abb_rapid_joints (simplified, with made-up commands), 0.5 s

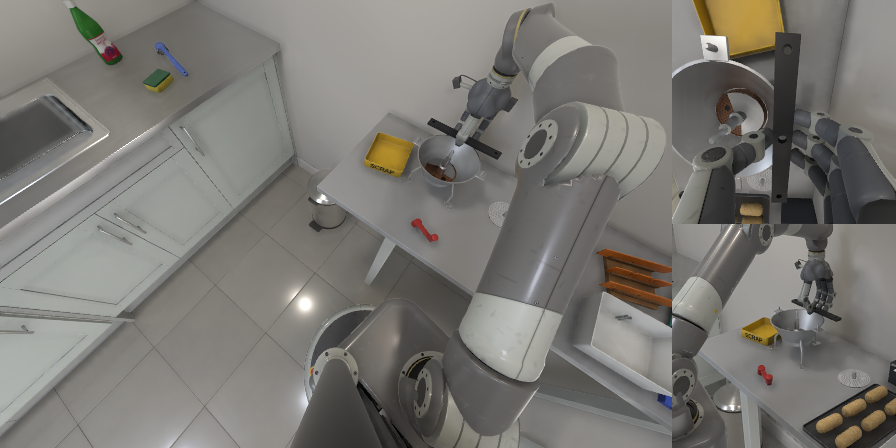R joints -29 48 4 57 -30 91 -4, 665 358 1008, -1 -1 -100, 99 16 -1, 20, tips 0 -24 175, 30 19 178, 0 19 178, -30 19 178. Torso joints 729. Camera -19 202 1576, 29 32 -90, 74 -67 0
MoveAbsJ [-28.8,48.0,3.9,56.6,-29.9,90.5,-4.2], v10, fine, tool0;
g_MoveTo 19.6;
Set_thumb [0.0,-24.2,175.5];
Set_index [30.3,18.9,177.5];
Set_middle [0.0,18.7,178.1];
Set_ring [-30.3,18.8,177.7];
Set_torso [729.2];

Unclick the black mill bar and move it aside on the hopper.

MoveAbsJ [-28.7,48.0,4.0,57.8,-29.2,88.3,-3.1], v20, fine, tool0;
g_MoveTo 5.4;
Set_thumb [0.0,-18.2,173.0];
Set_index [30.3,15.4,176.5];
Set_middle [0.0,14.7,177.1];
Set_ring [-30.3,14.8,176.6];
